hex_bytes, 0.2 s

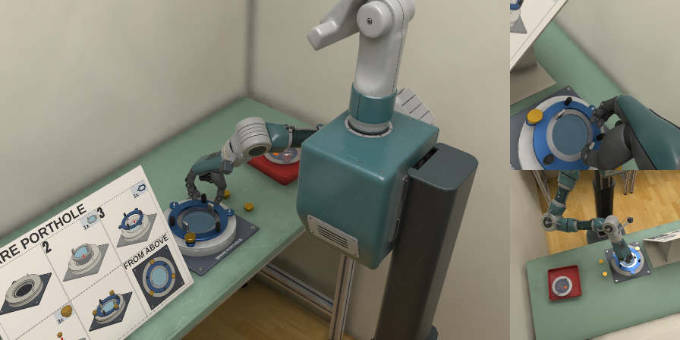R -86 1009 1244, -3 100 -3, -92 -2 39, 40, tips 15 19 124, 23 74 125, 6 75 126, -10 40 66, -22 39 60. Base. Camera 1112, 2 60 80, 100 -3 0

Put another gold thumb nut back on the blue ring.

5CD8187E48267DA70F93E800800800800800800800800800800800800800800800800800800
